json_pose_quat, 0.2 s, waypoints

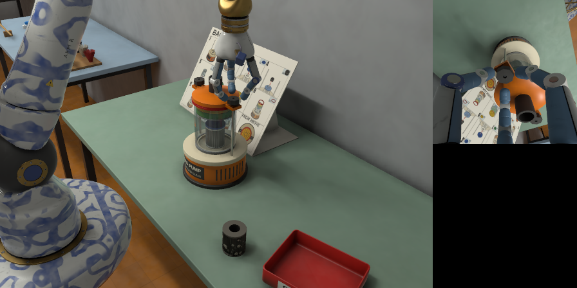R 531 101 265, 0 -1 -100, -61 79 -1, 36, tips 0 -26 146, 23 13 146, -22 13 147. Base. Camera 85 -644 665, 40 75 -53, 88 -47 0
{"arm": {"position": [0.531, 0.101, 0.265], "rotation": [0.001, -0.324, 0.946, -0.004], "gripper": 0.036, "thumb": [0.000, -0.026, 0.146], "index": [0.023, 0.013, 0.146], "middle": [-0.022, 0.013, 0.147]}, "base": [0.000, 0.000, 0.000]}

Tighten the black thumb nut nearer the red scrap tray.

{"arm": {"position": [0.531, 0.101, 0.253], "rotation": [0.002, -0.324, 0.946, -0.004], "gripper": 0.024, "thumb": [0.000, -0.019, 0.147], "index": [0.017, 0.010, 0.147], "middle": [-0.016, 0.009, 0.147]}}
